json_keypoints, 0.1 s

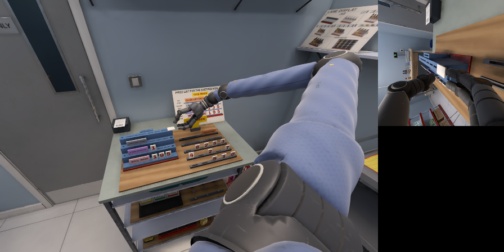R 630 -629 1031, 48 70 -53, -30 -44 -85, 24, tips 0 -24 176, 15 22 178, -15 23 178. Base. Head -51 33. Camera 108 -79 1516, 52 -65 -55, -78 -62 0
{"arm": {"points": [572.7, -713.0, 1094.7, 636.6, -619.1, 1050.1, 623.6, -638.3, 1012.8], "thumb": [0.0, -24.0, 176.5], "index": [15.2, 22.2, 178.3], "middle": [-15.2, 22.6, 177.9]}, "base": [0.0, 0.0, 0.000], "head": [-0.897, 0.582]}

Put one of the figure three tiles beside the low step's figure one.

{"arm": {"points": [572.2, -713.1, 1077.5, 637.1, -619.7, 1033.4, 624.0, -638.7, 995.8], "thumb": [0.0, -24.3, 176.5], "index": [15.2, 22.6, 178.6], "middle": [-15.2, 22.6, 178.7]}}
